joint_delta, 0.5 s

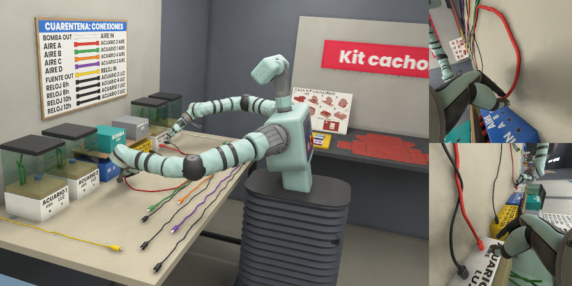R joints 86 61 -72 89 98 -35 -46, 673 -136 897, 66 -2 -75, 4 100 0, 9, tips 13 24 104, 13 54 105, 6 36 62. L joints 63 61 -39 59 146 -84 -120, 660 314 851, 70 -30 -65, 52 84 17, 0, tips 11 -31 105, 14 -45 106, 6 -38 54. Torso joints 163. Base. Camera -144 1646 1501, 29 -91 -30, -94 -32 7

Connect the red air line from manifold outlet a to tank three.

R500500500500500500500501t500499500i500500500m500500500 L534499472446522465610500t502492498i501507498m500500500
